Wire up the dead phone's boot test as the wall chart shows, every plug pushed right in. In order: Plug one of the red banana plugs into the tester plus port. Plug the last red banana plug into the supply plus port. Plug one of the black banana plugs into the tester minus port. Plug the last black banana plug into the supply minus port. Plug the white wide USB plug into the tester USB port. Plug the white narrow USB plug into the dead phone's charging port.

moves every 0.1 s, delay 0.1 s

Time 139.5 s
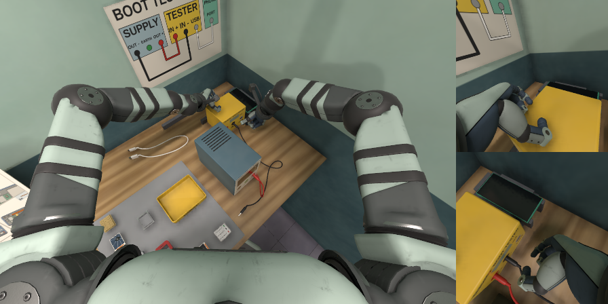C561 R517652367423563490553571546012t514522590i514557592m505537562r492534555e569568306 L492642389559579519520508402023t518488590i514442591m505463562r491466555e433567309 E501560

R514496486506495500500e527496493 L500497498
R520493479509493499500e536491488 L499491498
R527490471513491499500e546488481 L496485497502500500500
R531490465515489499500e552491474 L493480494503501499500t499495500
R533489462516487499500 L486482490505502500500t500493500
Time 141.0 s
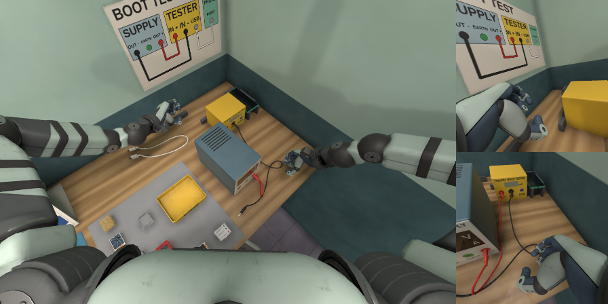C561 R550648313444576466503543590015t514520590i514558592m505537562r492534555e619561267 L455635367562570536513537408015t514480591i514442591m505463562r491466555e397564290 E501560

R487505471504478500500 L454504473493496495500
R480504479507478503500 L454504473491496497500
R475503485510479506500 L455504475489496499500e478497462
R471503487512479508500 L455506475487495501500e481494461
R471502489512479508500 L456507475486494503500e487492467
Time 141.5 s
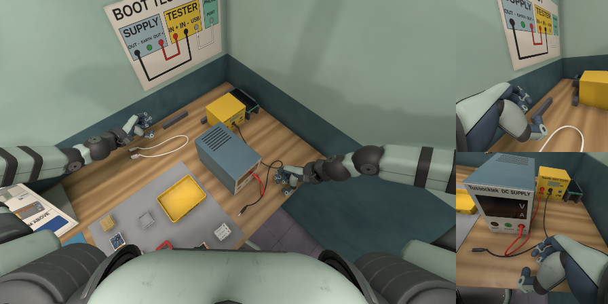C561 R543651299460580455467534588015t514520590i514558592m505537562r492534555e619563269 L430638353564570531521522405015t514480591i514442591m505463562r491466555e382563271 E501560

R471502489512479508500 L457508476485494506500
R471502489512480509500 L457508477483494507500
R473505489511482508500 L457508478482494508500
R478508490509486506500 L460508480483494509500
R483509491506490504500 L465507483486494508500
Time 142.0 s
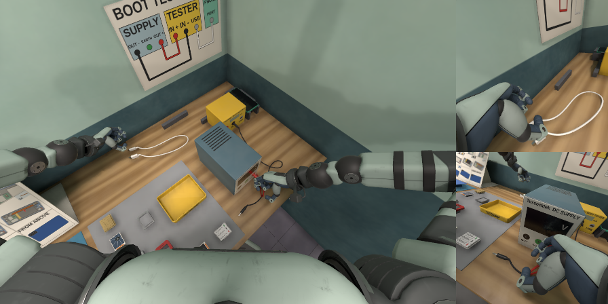C560 R528652294464584459434508574015t514520590i514558592m505537562r492534555e615568277 L407643341555582515530497405015t514480591i514442591m505463562r491466555e379556258 E501560

R487509492504493503500 L472505485489496506500
R492508493 L481502489492497504500
R496506495501499501500 L489501493495498503500
R500503497 L495500497
L499499498499500501500
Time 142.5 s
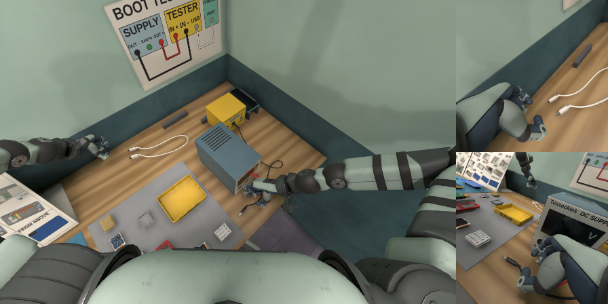C560 R521657290465585460425500567015t514520590i514558592m505537562r492534555e611573282 L394646334546589503538483409015t514480591i514442591m505463562r491466555e381549260 E501560

L501499499
hold
hold
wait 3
L502499498
hold
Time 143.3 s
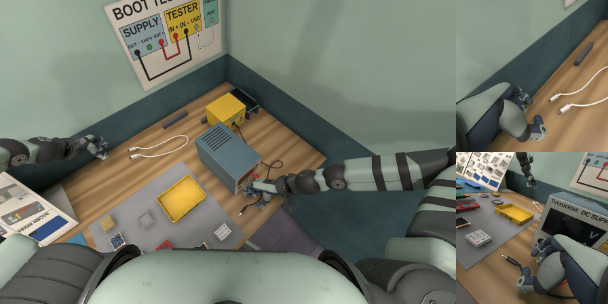C560 R521657290465585460425500567015t514520590i514558592m505537562r492534555e611573282 L393646334545589502538483409015t514480591i514442591m505463562r491466555e381548260 E501560

L501499499
hold
hold
R498502497
R495505495500499500500
R491510492
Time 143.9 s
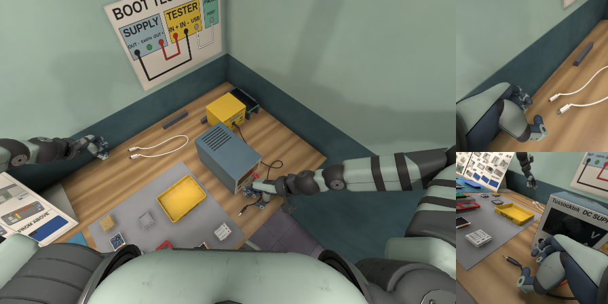C560 R521658290465585460425500567015t514520590i514558592m505537562r492534555e611573282 L393646334545589502538483409015t514480591i514442591m505463562r491466555e381548260 E501560

R488514490500499500500
R489515490
R491514491501499500500
R495512494
R498509496
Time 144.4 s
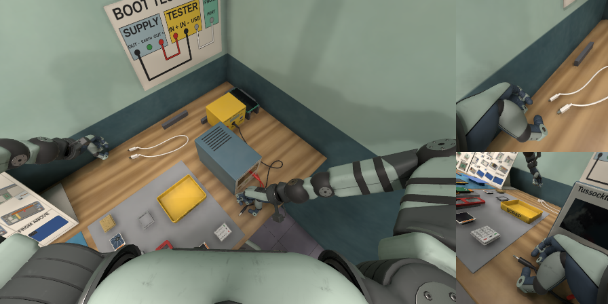C561 R515665285466585460424500565015t514520590i514558592m505537562r492534555e606579286 L393646334545589502538483409015t514480591i514442591m505463562r491466555e382548260 E501560

R500507498
R500504499
R501502499
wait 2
R501501499t500503500i500497500
Rt500505500i500495500
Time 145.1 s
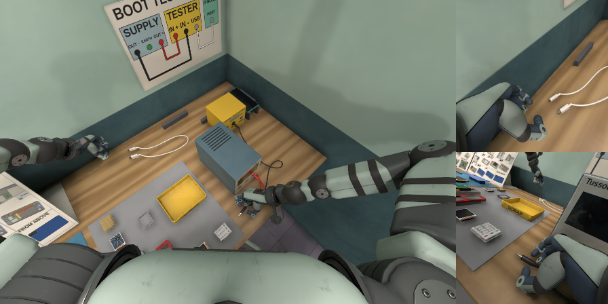C560 R515667285465585460424500565015t514520590i515558591m505537562r492534555e605582287 L393646334545589502538483409015t514480591i514442591m505463562r491466555e381549260 E501560

R500500499
Ri500496500
Rt500502500i501496500
R501500499t500502500i501495500
Rt500502500
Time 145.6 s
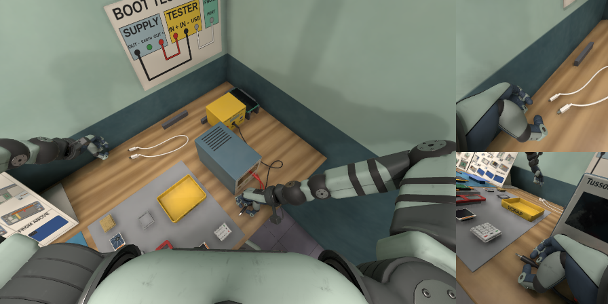C560 R514667285466585460424500565007t515525590i515552591m505537562r492534555e605582287 L393646334545589502538483409015t514480591i514442591m505463562r491466555e381548260 E501560

Rt500503500i500495500
Ri500495500
Rt499503500
Rt500499500i500500501
Rt500502499i501498499
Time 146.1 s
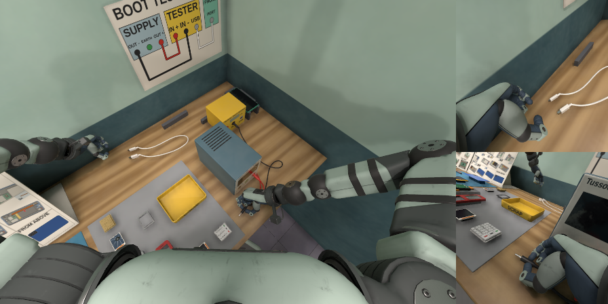C560 R514667285466585460424500565002t515528591i515547592m505537562r492534555e605582287 L393646334545589502538483409015t514480591i514442591m505463562r491466555e382548260 E501560

Rt500505497i501495496m500500497r500500498
R501499499t501509496i502492495
R500497499t501507497i501494496r500500497
R500493499t500505499i500495499m500500497e502498498
R500488499t500503499i499496499r500500498e505495496
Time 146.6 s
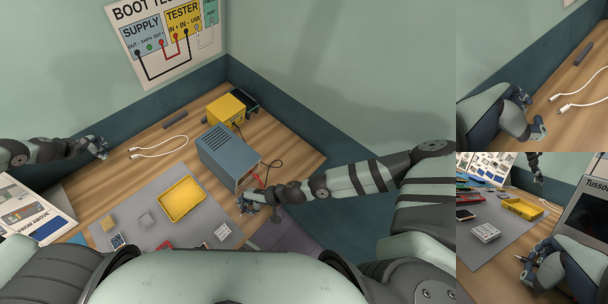C561 R514667285466585460424500565000t515529590i517546591m505537559r492534553e605581287 L393646334545589502538483409015t514480591i514442591m505463562r491466555e381548260 E501560

R501484500499503500500m500500497r500500498e506491496
R502482501496506500500m500500497r500500498
R503481501494511501500t501504498r500500498
R503482501492515501500
R505485501489518500500t501505498i501495498m500501498r500501498
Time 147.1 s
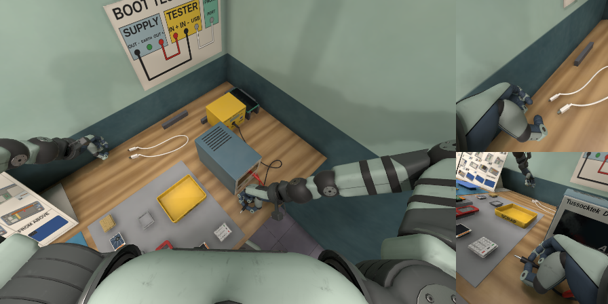C561 R515658286460582459432504573000t514528590i516546592m505537555r492534550e608577284 L393646334545589502538483409015t514480591i514442591m505463562r491466555e382548260 E501560

R505488501487521500500
R505491502487523500500
R505493501487523500500
R505495501487523501500r500501499
R505496501487523501500
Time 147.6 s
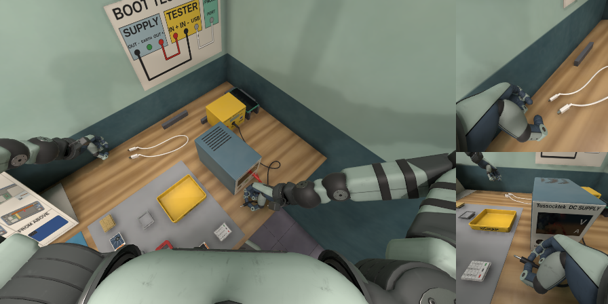C560 R517652287444572460465524591001t514528590i516545592m505538553r492535548e612574280 L393646334545589502538483409015t514480591i514442591m505463562r491466555e381548260 E501560

R505498501487523500500
R505500501487524500500e500501500
R505501501486524500500e499503500
R505502500486524501500e497501503
R505503500487524501500
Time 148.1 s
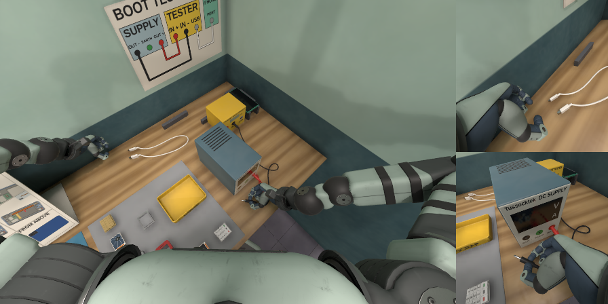C560 R518652289428563471504546588001t514528590i516545592m505538553r492536547e613575279 L393646334545589502538483409015t514480591i514442591m505463562r491466555e381549260 E501560

R504504500487523500500
R504505500487523500500
R503506500487522500500
R503506500489520500500
R504505500491516500500
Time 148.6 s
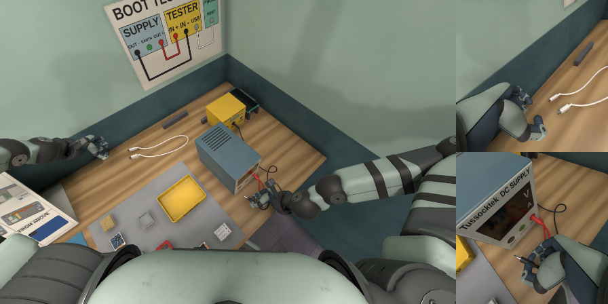C560 R520654289419557488537566566001t514528590i516545592m505538553r492536547e608573285 L393646334545589502538483409015t514480591i514442591m505463562r491466555e381549260 E501560

R503505500494511500500
R503504500496507500500
R502503500
hold
hold
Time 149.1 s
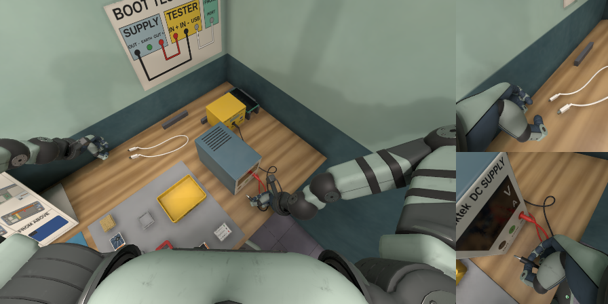C560 R521657290418557496546571554001t515528590i516545592m505538553r492536547e604572289 L393646334545589502538483409015t514480591i514442591m505463562r491466555e381549260 E501560

R501500499
hold
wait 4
R497499502498502499500
R494499506495504496500
R491500509493506494500
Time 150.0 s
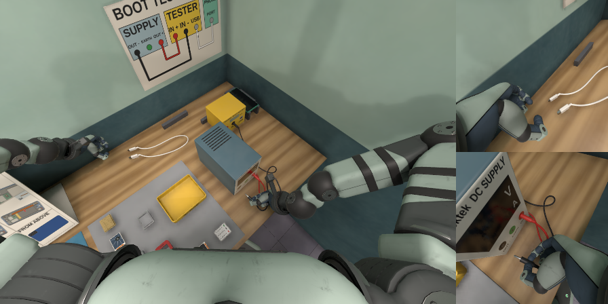C560 R520657291418558496548571552001t515528590i516545592m505538553r492536547e602571291 L393646334545589502538483409015t514480591i514442591m505463562r491466555e381549260 E501560

R490500511493507493500t501506498i501495497
R492499510496505495500t501507497i501494496
R494499507498502497500t501508497i501493496
R497500505t501509496i502492495
R498499504500500500500t500506498i501495497m500500499r499501499
